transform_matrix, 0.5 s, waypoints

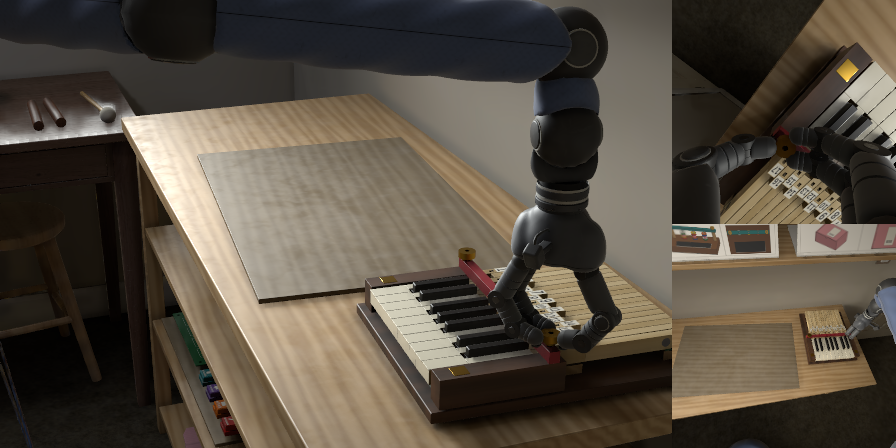R 808 -837 78, 0 0 -100, -57 82 0, 11, tips 0 -20 158, 15 15 158, -15 14 159. Base. Camera 173 -1884 714, 30 88 -37, 94 -33 -1
matrix: -0.824 -0.566 0.000 0.808 -0.566 0.824 0.001 -0.837 0.000 0.001 -1.000 0.078; gripper: 0.011; thumb: 0.000 -0.020 0.158; index: 0.015 0.015 0.158; middle: -0.015 0.014 0.159
base: 0.000 0.000 0.000

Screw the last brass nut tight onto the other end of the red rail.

matrix: -0.935 0.355 -0.004 0.804 0.355 0.935 0.005 -0.839 0.005 0.003 -1.000 0.077; gripper: 0.000; thumb: 0.000 -0.011 0.153; index: 0.015 0.008 0.155; middle: -0.015 0.008 0.156
base: 0.000 0.000 -0.001
